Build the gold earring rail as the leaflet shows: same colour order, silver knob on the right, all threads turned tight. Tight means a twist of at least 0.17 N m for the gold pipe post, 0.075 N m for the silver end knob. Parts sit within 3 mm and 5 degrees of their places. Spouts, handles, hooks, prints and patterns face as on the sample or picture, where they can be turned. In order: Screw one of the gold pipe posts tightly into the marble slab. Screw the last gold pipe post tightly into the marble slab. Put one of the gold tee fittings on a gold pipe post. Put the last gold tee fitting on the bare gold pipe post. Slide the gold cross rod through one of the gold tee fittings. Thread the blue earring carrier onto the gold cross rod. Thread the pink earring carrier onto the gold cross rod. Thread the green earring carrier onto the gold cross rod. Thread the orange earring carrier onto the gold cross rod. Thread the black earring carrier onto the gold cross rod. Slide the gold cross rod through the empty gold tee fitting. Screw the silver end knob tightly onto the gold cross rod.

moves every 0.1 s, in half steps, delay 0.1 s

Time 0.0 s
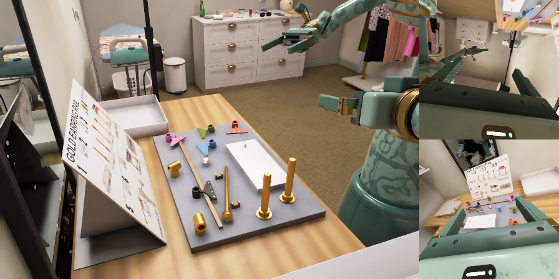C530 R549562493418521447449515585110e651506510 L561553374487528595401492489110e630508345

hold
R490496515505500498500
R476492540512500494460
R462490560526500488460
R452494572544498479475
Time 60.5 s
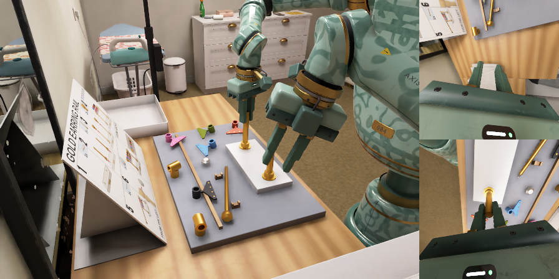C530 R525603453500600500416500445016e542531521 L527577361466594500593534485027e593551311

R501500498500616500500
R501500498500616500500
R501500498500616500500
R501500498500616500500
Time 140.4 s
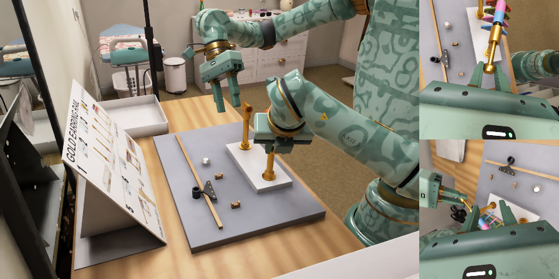C530 R511581426517581444434552554044e543555509 L536594399504582557600500493024e592567328

R440586436555544500500
R445588440554542504500e466478364
R447592443549540508500e475466359
R456584454538532509500e492472374
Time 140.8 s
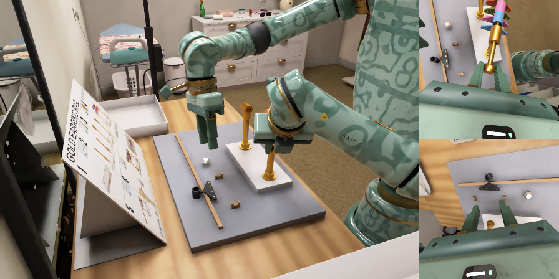C530 R498598411508597477457524587044e532551481 L536594399504582557600500493024e592567328

R470568470521520508500e507494408
R485548484509508504500
R497526496
R502510501499500502500
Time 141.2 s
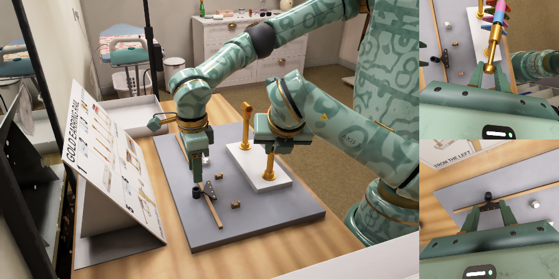C530 R489614402501600500476500597044e532548460 L536594399504582557600500493024e592567328

hold
hold
R503518499
R502536496e506506487
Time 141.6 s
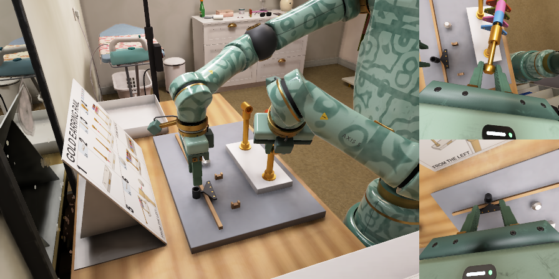C530 R489615403500600500476500597044e533549460 L536594399504582557600500493024e592567328

R502546496e510510480
R501546498
R502542501
R502532501
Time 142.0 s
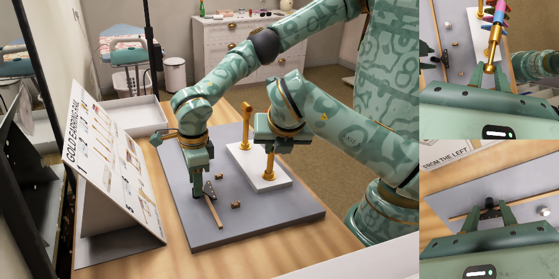C530 R489623402500600500476500597044e535551456 L536594399504582557600500493024e592567328

R500516500
R500506500
hold
hold
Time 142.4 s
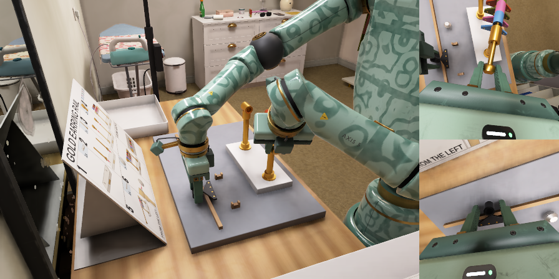C530 R489629402500600500476500597044e536553454 L536594399504582557600500493024e592567328

R502498501500500500472
hold
hold
hold
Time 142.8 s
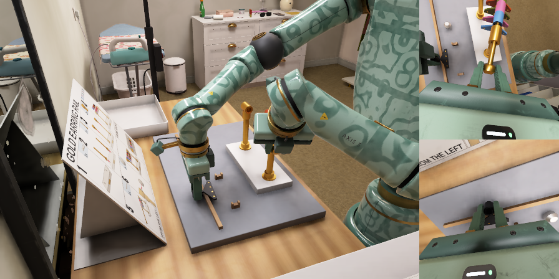C530 R489629402500600499476500597021e536553454 L536594399504582557600500493024e592567328

hold
R501498498500500500493
R501498498500500500504
hold
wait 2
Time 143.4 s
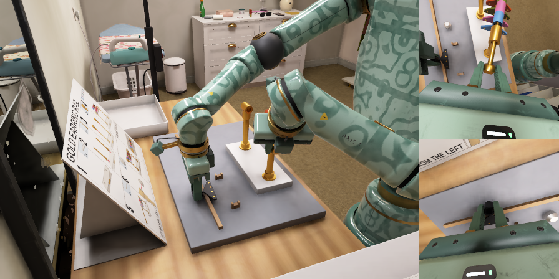C530 R489629402500600500476500597021e536553453 L536594399504582557600500493024e592567328

R502500501
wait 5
R499498502
hold
R502498501
hold
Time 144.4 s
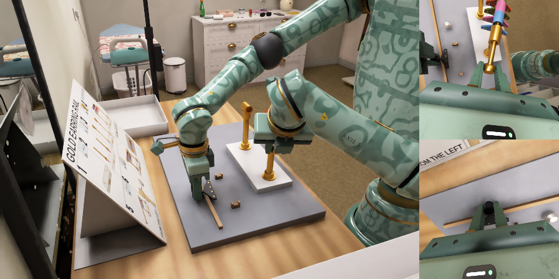C530 R489629402500600500476500597021e536553454 L536594399504582557600500493024e592567328

hold
R502474501
R503446504497498501500
R511422514486492502500
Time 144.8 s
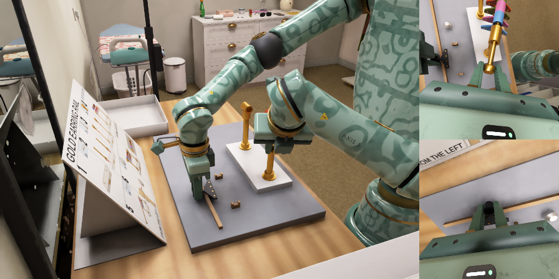C530 R490629402500600500476500597021e535552455 L536594399504582557600500493024e592567328

R525410526472484502500
R535404537454470507500
R543400541441460512500
R549396546433454519500
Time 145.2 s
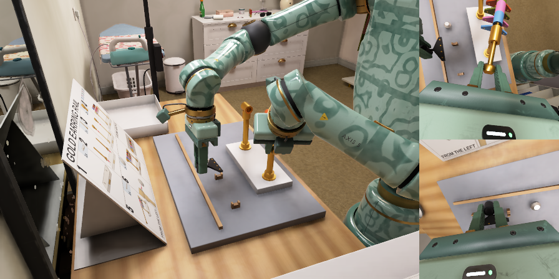C530 R493612405498599486467513594021e531549480 L536594399505582558600500493024e592567328

R551394551430454526500
R554394557428458534500
R559398562428462539500
R559408562433468541500e605488622
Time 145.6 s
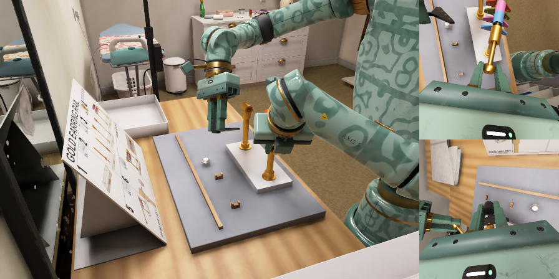C530 R504588417494576436433545559021e544551515 L536594399504582558600500493024e592567328

R556416563438472541500e604478601
R552430558445480540500e594468581
R544448552454488536500e580470561
R537462547461492530500
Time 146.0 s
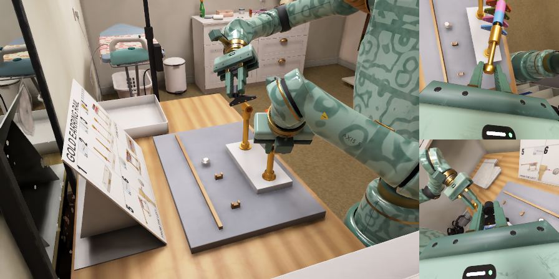C530 R516570430493540409411540524021e565546538 L536594399504582557600500493024e592567328

R536466546462492528500
R543474554464494534500e599558512
R556492572465496541500e630584498
R564520584471500542500
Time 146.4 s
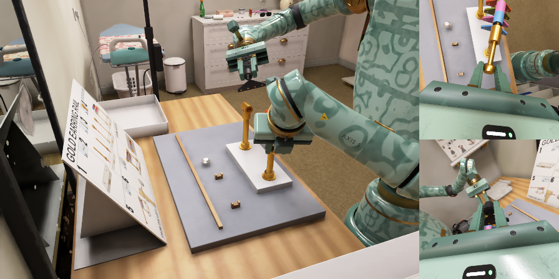C530 R525563440493513401403524509021e581548544 L536594399505582558600500493024e592567328

R561560576486500533500
R550594557496500522500
R534614534 L500500500
R523610513
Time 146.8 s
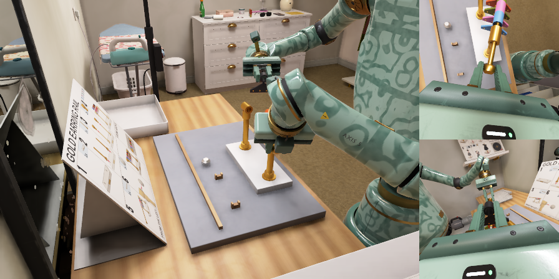C530 R536571454493499400400502507021e605561541 L536594399504582557600500493024e592567328

R513588495
R505558489
R502528492
hold
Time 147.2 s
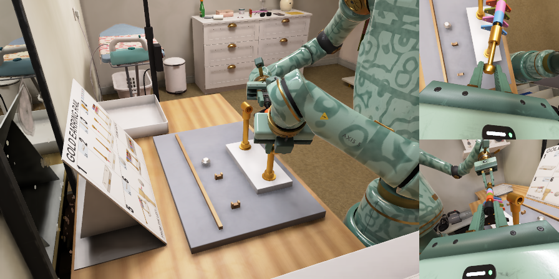C530 R540592456493497400400500507021e607568536 L536594399504582557600500493024e592567328

hold
R502500501
R500498496
R498496486
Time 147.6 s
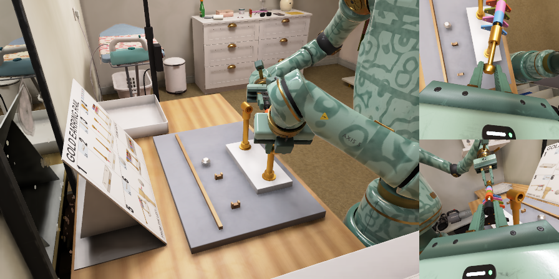C530 R540593456492498400400500508021e607568536 L536594399504582557600500493024e592567328

R497494474
R498496468
R498498463
R498498463
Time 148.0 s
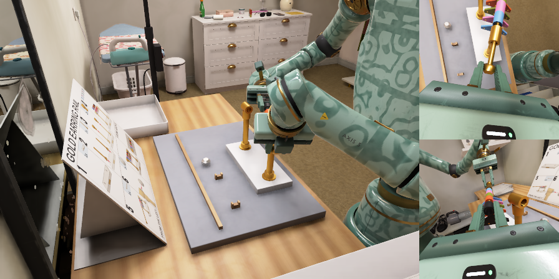C530 R540593451493498400400500507021e606570535 L536594399504582557600500493024e592567328

R498498468
R499500479
hold
hold
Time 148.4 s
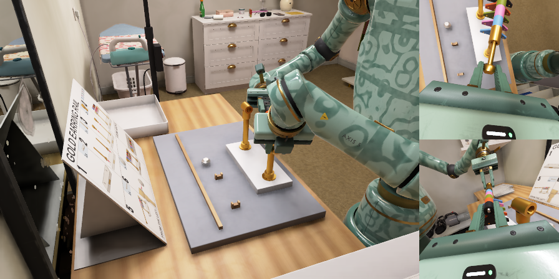C530 R539593444493498400400500507021e604572532 L536594399504582557600500493024e592567328

hold
R500500500500500500511
hold
hold
hold
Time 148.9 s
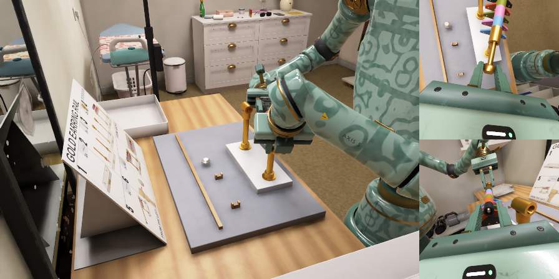C530 R539593444492498400400500508032e604573532 L536594399504582557600500493024e592567328

R503500508
R504500529
R505500549
R502498561502500501500
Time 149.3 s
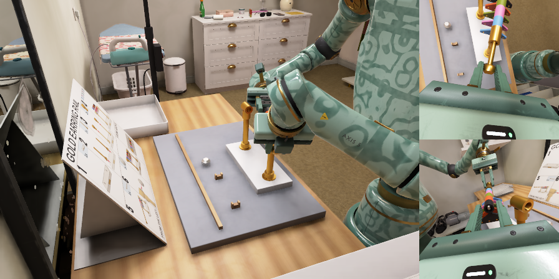C530 R539593448492498400400500508032e605571533 L536594399504582557600500493024e592567328

R488498565508500502500
R463498573527498504500
R434500577546498507516e440420551
R410504567565496509500
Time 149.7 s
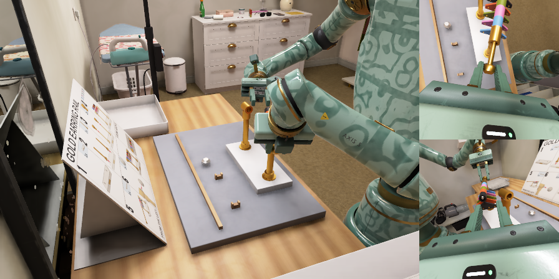C530 R534593463493511401400497507032e604564539 L536594399504582557600500493024e592567328

R401510543570494512500
R414512512560494509500
R428516492552494507500
R437516487546494507500e425486480
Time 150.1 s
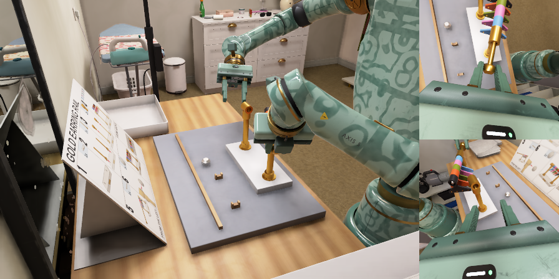C530 R516595470495553415401488499048e583544546 L536594399504582557600500493024e592567328

R442520477548494506500e438530463
R447526459551492505500
R447526448553490506500
R452532434563488504500
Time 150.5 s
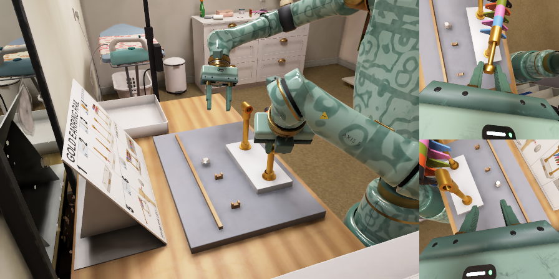C530 R505599465496576435401487490048e568547539 L536594400504582557600500493024e592567328

R456538421572486503500
R466540410573484504500
R477542409568484502500
R488538428548488501500e429492379
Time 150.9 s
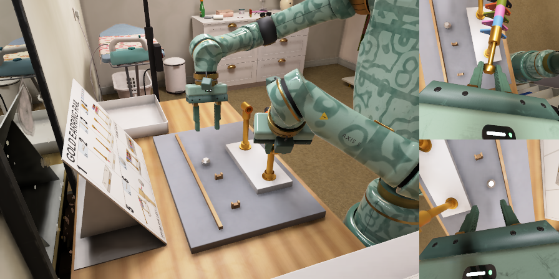C530 R496609447499598483404495473048e546553515 L536594399505582557600500493024e592567328

R496534449526492501500e461490424
R501524476e484496464
R503510490
hold
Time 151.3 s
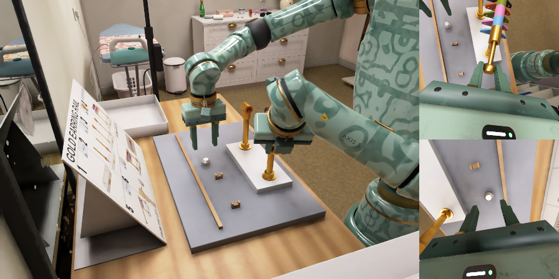C530 R495615438500600500405500469048e536551497 L536594399504582557600500493024e592567328

hold
R502500501500500500500 L504500500502494501500
L509498500502486501500
L513498500500480500500
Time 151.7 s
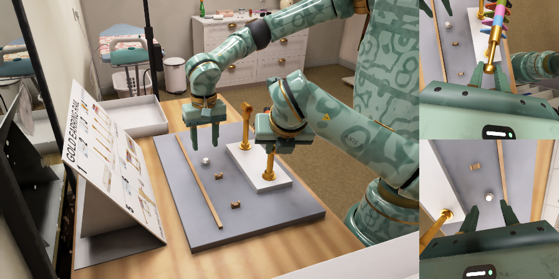C530 R495615438500600500405500469048e536552497 L536594399502581558600500496024e592568328

L515500501500476500500
L517500502503474499500
L517500502503474499500
L514500502502476501500
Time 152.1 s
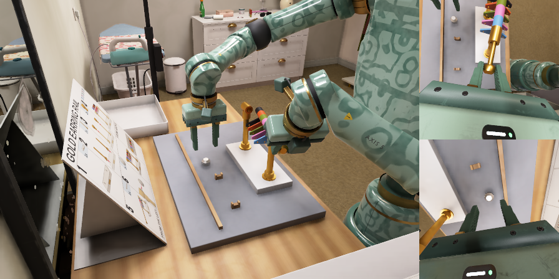C530 R495615438500600500405500469048e536552497 L539594399492581558599500514024e597570325

L513500504502478501500
L512500503502482501500
R500498500 L510498503502488501500
L506498501503494499500
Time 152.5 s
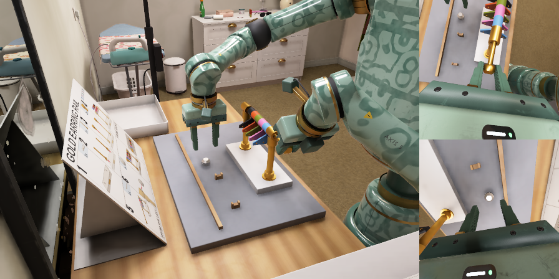C530 R495615438500600500405500469048e536552497 L542594400483581556596500529024e602573323

L502498501
L500500500500498500500
hold
hold
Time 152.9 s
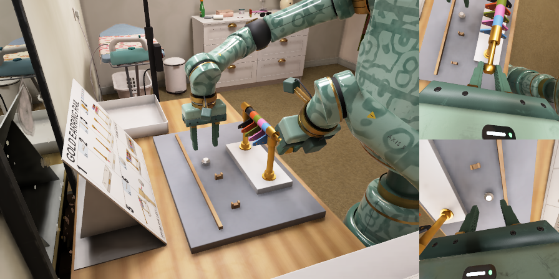C530 R495615438500600500405500469048e536552497 L542594400482581556595500531024e603573323

hold
L501498503e501506507
L499498506
L498498508
L499498506
